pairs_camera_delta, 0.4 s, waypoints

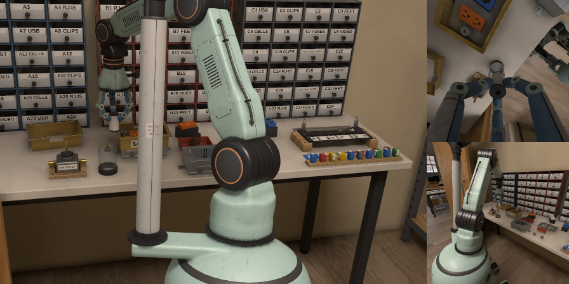R -296 -79 1493, -6 92 40, 29 40 -87, 21, tips 0 -18 146, 15 9 146, -18 9 146. Base. Camera 740, 6 -91 -41

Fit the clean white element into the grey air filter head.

position x=-138 y=+22 z=-24 rotation rx=+0.6 ry=-13.6 rz=-5.3 grip=-15 thumb thumb_x=+0 thumb_y=+10 thumb_z=-4 index index_x=-15 index_y=-6 index_z=-7 middle middle_x=+15 middle_y=-8 middle_z=-8 | base forward=+0 left=+0 turn_left=+0.0
